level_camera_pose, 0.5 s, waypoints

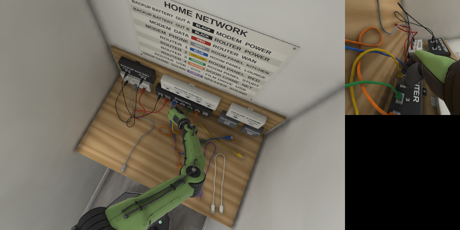R 28 1193 409, 28 73 62, -90 -2 43, 3, tips 16 34 124, 16 59 126, 7 45 63, -10 44 55. Base. Camera 2063, -1 95 31, 100 1 0
R507798352528573562410498543003t500500500i500500500m500500500r500500500 B500500500

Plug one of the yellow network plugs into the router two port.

R508798354527569568408498538000t501513496i502488496
